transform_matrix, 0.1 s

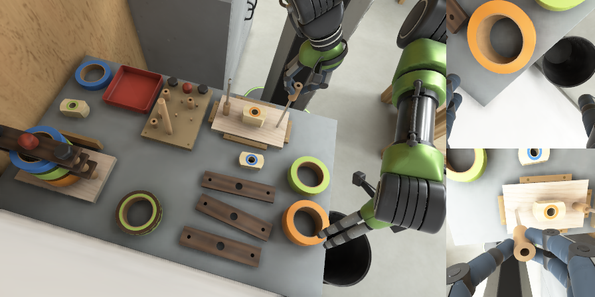R 369 97 1034, 4 -8 -100, 36 -93 9, 9, tips 0 -13 144, 12 13 146, -12 13 146. L 567 369 948, 17 -1 -98, -84 51 -16, 126, tips 0 75 145, 12 -74 147, -12 -74 147. Base. Camera 820 149 1521, -38 -20 -91, -58 82 6
right matrix: 0.930 0.365 0.037 0.369 0.367 -0.927 -0.078 0.097 0.006 0.086 -0.996 1.034; gripper: 0.009; thumb: 0.000 -0.013 0.144; index: 0.012 0.013 0.146; middle: -0.012 0.013 0.146
left matrix: -0.508 -0.844 0.173 0.567 -0.858 0.514 -0.014 0.369 -0.077 -0.156 -0.985 0.948; gripper: 0.126; thumb: 0.000 0.075 0.145; index: 0.012 -0.074 0.147; middle: -0.012 -0.074 0.147
base: 0.000 0.000 0.000

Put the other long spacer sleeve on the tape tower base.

right matrix: 0.930 0.365 0.037 0.370 0.367 -0.927 -0.077 0.097 0.007 0.085 -0.996 1.028; gripper: 0.000; thumb: 0.000 0.004 0.136; index: 0.012 -0.004 0.139; middle: -0.012 -0.002 0.139
left matrix: -0.508 -0.844 0.172 0.567 -0.858 0.514 -0.013 0.369 -0.077 -0.155 -0.985 0.948
